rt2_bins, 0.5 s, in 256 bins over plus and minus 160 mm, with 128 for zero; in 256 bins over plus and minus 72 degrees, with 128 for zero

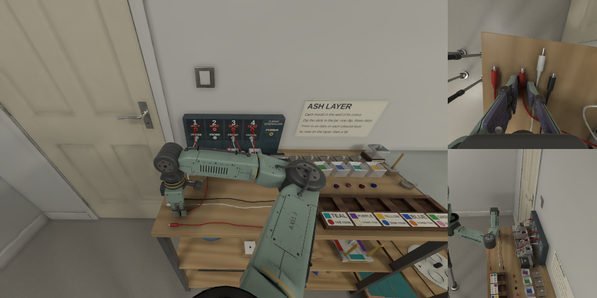R 576 169 821, -1 4 -100, 99 12 0, 17. Base. Camera 244 2 1344, 81 1 -59, 2 -100 0

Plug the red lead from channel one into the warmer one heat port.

0 128 128 126 127 128 128 254 128 128 128
